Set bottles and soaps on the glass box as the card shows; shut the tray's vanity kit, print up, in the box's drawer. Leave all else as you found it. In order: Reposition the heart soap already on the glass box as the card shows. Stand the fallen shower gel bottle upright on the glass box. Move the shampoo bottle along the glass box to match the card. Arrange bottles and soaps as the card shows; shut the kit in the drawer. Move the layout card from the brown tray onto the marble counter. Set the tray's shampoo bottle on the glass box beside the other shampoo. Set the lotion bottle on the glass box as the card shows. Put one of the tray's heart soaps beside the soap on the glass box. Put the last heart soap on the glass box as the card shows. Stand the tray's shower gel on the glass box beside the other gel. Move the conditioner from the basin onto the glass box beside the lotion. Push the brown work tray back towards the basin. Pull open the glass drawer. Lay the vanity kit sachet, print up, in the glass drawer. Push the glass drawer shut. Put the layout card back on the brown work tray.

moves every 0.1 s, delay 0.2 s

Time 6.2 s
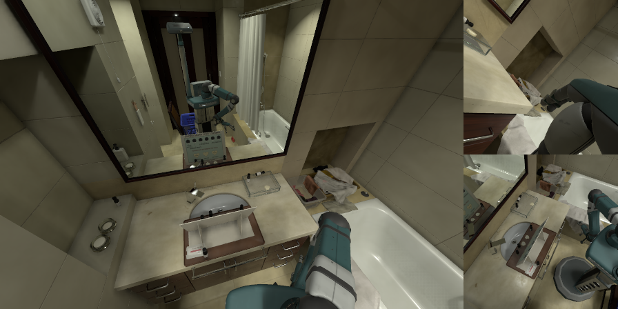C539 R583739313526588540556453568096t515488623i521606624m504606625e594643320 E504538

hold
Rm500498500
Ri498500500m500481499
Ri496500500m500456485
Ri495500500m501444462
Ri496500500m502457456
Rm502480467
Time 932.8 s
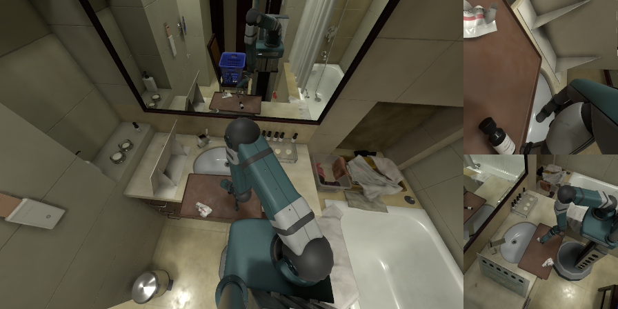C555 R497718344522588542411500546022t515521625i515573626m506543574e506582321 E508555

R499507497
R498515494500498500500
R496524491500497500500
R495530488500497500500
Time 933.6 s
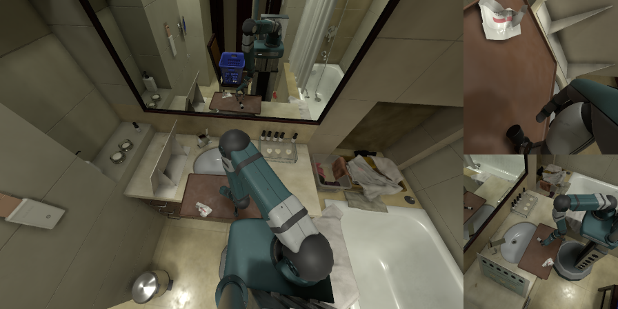C555 R495732339520588544409500542022t515521625i515573626m506543574e501598324 E508555

R502513504500501500500
R502511505499502500500i500494500
R502507503t500506500i500493500
R501502501t500505500i500494500
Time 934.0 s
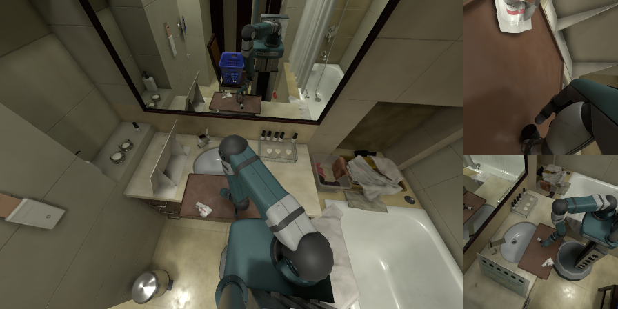C555 R495738340521588543410500543013t515527625i516567626m506543574e501604325 E508555

Rt499505500i500493500
Rt500502499i500496499
Rm500500499
Rm500500498
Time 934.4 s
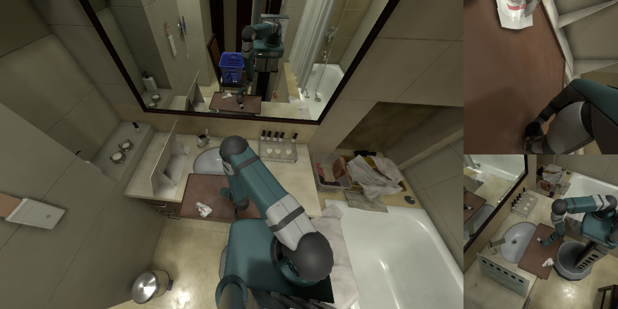C555 R495739341521588543410500543010t515529625i515564626m506543574e501605326 E508555

hold
R501494501
R501486503
R502476505500501500500
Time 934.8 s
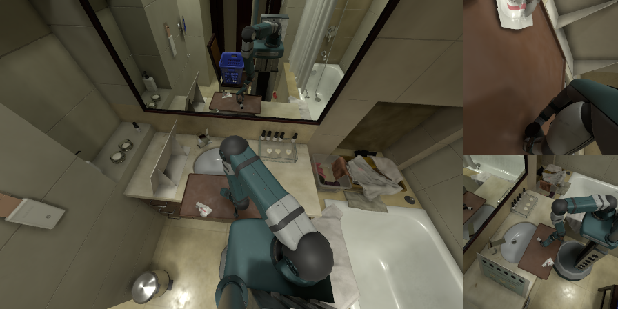C555 R495738341521588543410500543010t515528625i515563626m506544572e501604325 E508555

R503467506500502500500
R504461506
R504460505500502500500
R514467509500504500500
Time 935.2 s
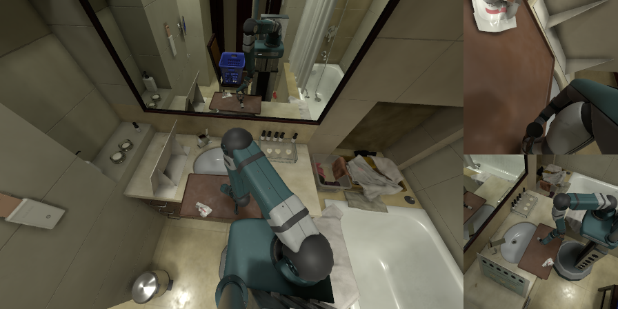C555 R496723343522588542411500545010t515528625i515563626m506544572e504590324 E508555

R527478514500508500500
R539490519500512500500
R547498522500514500500
R550502522500515500500
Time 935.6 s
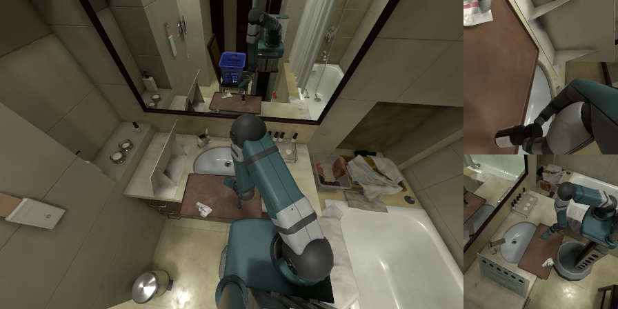C555 R506715348526588540416500555010t515528625i515563626m506544572e514579324 E508555

R551502522500515500500
R552502523500515499500
R552502523501514499500
R552502523501514500500
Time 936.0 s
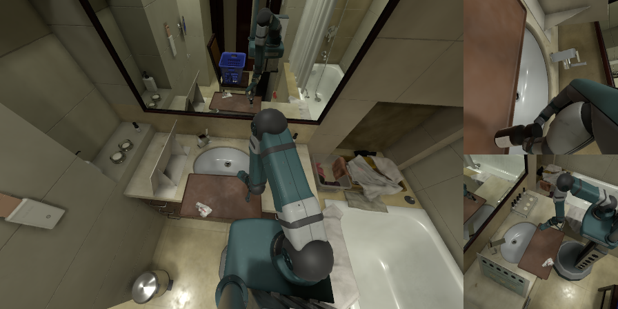C555 R527716357534588533430500572010t515528625i515563626m506544572e530580330 E508555

R552502522500514500500
R552502522500513500500
R552501522500513499500
R551501522500512500500
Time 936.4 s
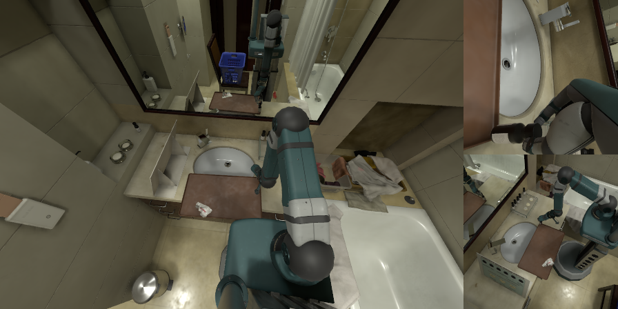C555 R548717366540588526446500584010t515528625i515563626m506544572e546581332 E508555

R551502522500512500500
R549503521500510499500
R545504519500509499500
R534508514501507500500
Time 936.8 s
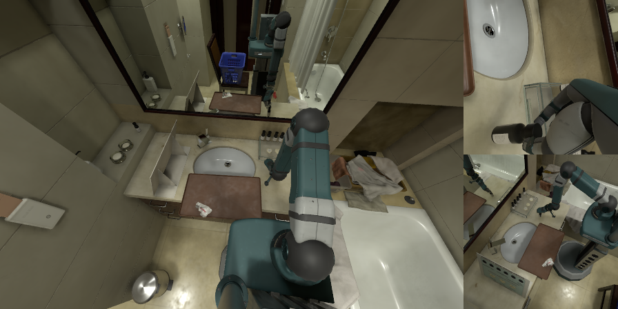C555 R569718376544588518461500592010t515528625i515563626m506544572e559582331 E508555

R521511508501504500500
R510509503
R504504501
R501501500500500500500
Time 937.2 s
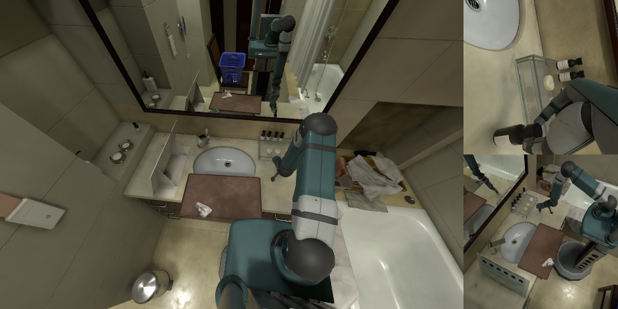C555 R579722380545588516468500595010t515528625i515563626m506544572e565587332 E508555

hold
hold
hold
R498499499499502503500
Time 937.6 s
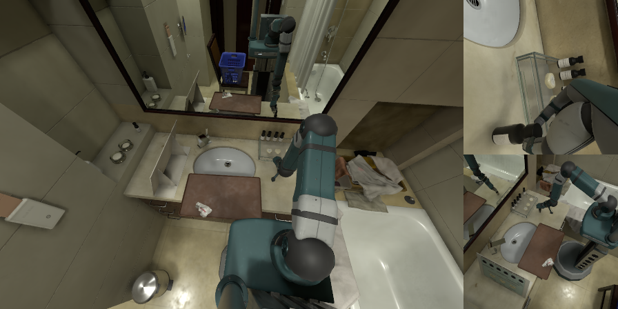C555 R579722380545588515468500595010t515528625i515563626m506544572e565587332 E508555

R495500499498505506500
R495502500498505506500
R497505500499504504500
R502505500499503502500
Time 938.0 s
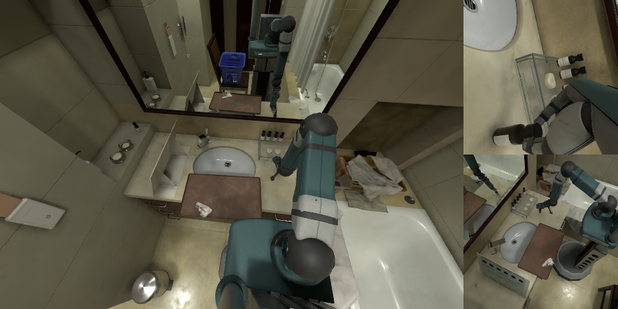C555 R578723379540591512472500596010t515528625i515563626m506544572e564586332 E508555

R507504501500502501500
R506502501
R503501500500501500500
hold
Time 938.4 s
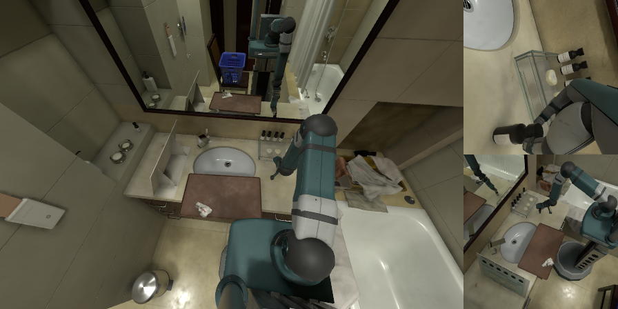C555 R579724380539592510476500597010t515528625i515563626m506544572e565588332 E508555

hold
R500501500500503502500
R501501501499506505500
R502501501498511509500
